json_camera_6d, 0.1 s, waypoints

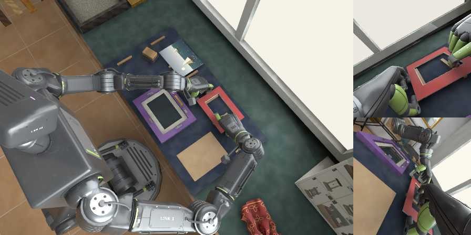R 199 33 1058, -1 -1 100, -56 -83 -1, 30, tips 15 16 107, 16 78 108, 6 44 74, -10 40 66, -22 39 60. L 116 -94 1105, 18 44 88, -83 54 -9, 20, tips 17 -22 107, 17 -71 107, 6 -44 75, -10 -40 66, -22 -39 59. Base. Camera 1042, -1 -31 -95
{"right": {"position": [0.199, 0.033, 1.058], "rotation": [-0.829, 0.559, 0.001, -0.559, -0.829, -0.012], "gripper": 0.030, "thumb": [0.015, 0.016, 0.107], "index": [0.016, 0.078, 0.108], "middle": [0.006, 0.044, 0.074], "ring": [-0.010, 0.040, 0.066], "little": [-0.022, 0.039, 0.060]}, "left": {"position": [0.116, -0.094, 1.105], "rotation": [0.519, 0.719, -0.463, -0.835, 0.543, -0.093], "gripper": 0.020, "thumb": [0.017, -0.022, 0.107], "index": [0.017, -0.071, 0.107], "middle": [0.006, -0.044, 0.075], "ring": [-0.010, -0.040, 0.066], "little": [-0.022, -0.039, 0.059]}, "base": [0.000, 0.000, 0.000]}

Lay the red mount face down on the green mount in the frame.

{"right": {"position": [0.195, 0.021, 1.035], "rotation": [-0.829, 0.559, 0.000, -0.559, -0.829, -0.016], "gripper": 0.031, "thumb": [0.016, 0.016, 0.107], "index": [0.016, 0.078, 0.108], "middle": [0.006, 0.044, 0.075], "ring": [-0.010, 0.040, 0.066], "little": [-0.021, 0.039, 0.060]}, "left": {"position": [0.116, -0.094, 1.106], "rotation": [0.516, 0.720, -0.465, -0.836, 0.541, -0.091], "gripper": 0.021, "thumb": [0.017, -0.023, 0.107], "index": [0.017, -0.070, 0.108], "middle": [0.006, -0.044, 0.075], "ring": [-0.010, -0.040, 0.067], "little": [-0.021, -0.039, 0.059]}, "base": [0.000, -0.001, 0.000]}
